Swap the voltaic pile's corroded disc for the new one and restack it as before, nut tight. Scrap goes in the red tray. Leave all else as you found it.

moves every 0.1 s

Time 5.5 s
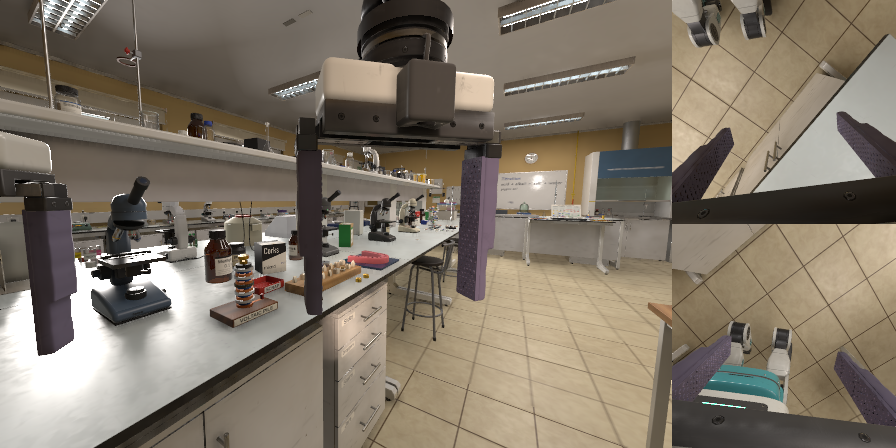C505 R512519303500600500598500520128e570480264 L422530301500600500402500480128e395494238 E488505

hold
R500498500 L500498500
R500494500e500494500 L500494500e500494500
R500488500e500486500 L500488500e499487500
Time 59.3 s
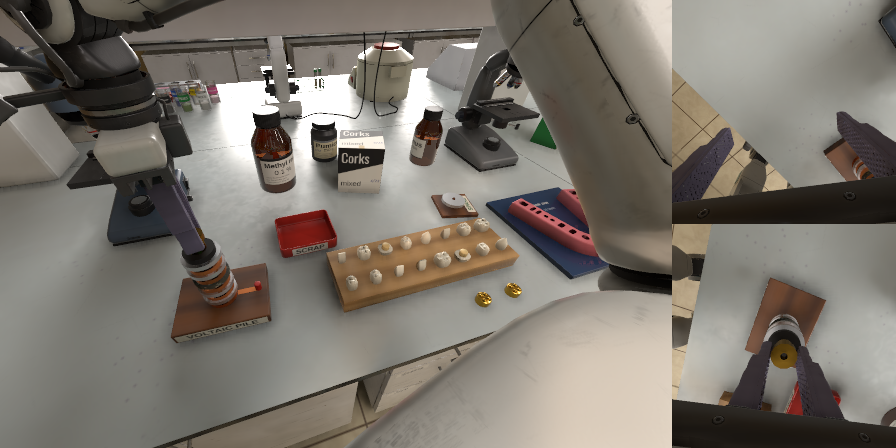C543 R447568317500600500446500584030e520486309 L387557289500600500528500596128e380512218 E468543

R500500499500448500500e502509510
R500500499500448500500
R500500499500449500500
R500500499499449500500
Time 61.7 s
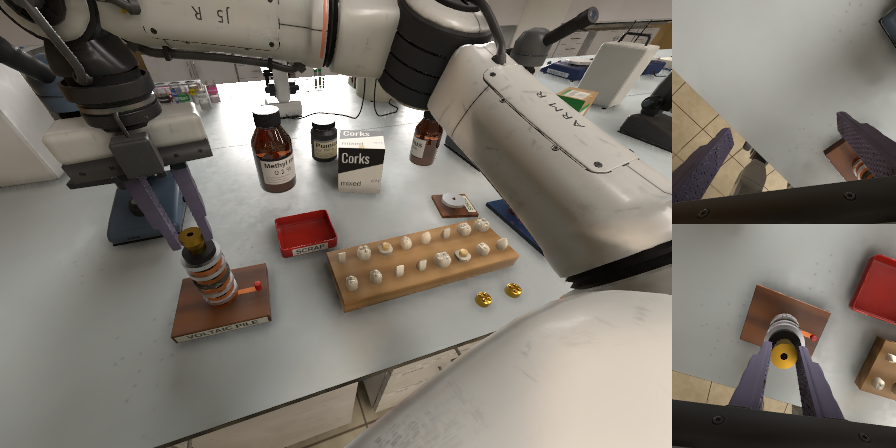C543 R447567317500600500585500553030e521511325 L387557289500600500528500596128e380512218 E468543

R500498499500453500500
R499500500500471500500
R500501500500490500500
R500500500500498500500
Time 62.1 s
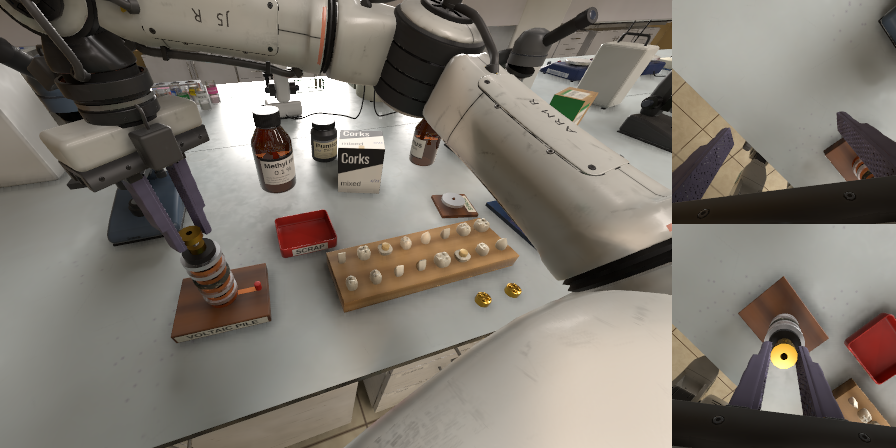C543 R447567317500600500553500585030e521513325 L387557289500600500528500596128e380512218 E468543

hold
hold
R500492499 L500500500500500500460
R501483499500502500500 L500500500500500500460
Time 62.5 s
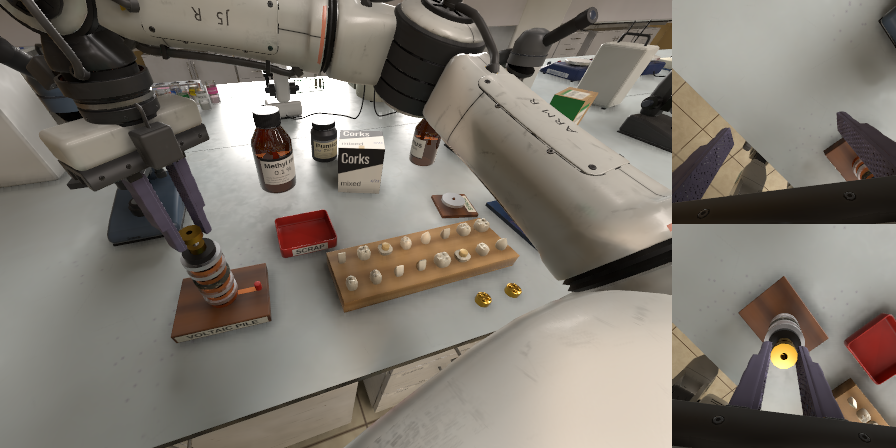C543 R447566317500600500552500585030e520512325 L387557289500600500528500596128e380512218 E468543

R505480498500507500500 L500500500500500500460
R509482496500512499500e507485497
R512489495500515500500e510488500 L500500500500500500460
R513496494500517500500 L500500500500500500477
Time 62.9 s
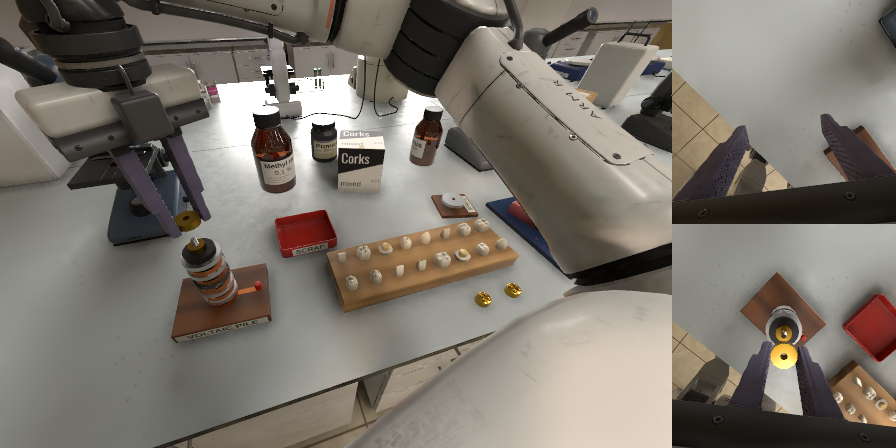C543 R450558316500600500565500576030e523507324 L387557289500600500528500596082e380512218 E468543

R514500494499518500500
R514501494499518500500
R514501494500517500500
R513501494500517499500
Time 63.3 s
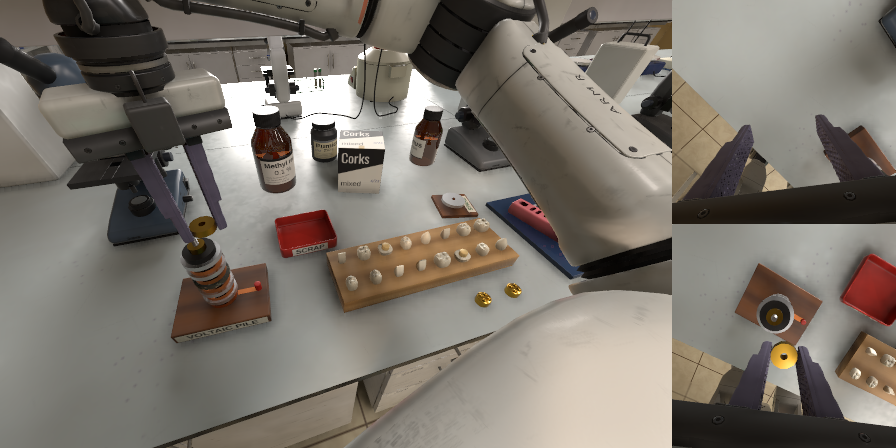C543 R456559313499600500583500556030e529506326 L387557290500600500528500596078e380512218 E468543

R513501494500518499500
R513501494500518500500
R514501494500517500500
R514501494499517500500
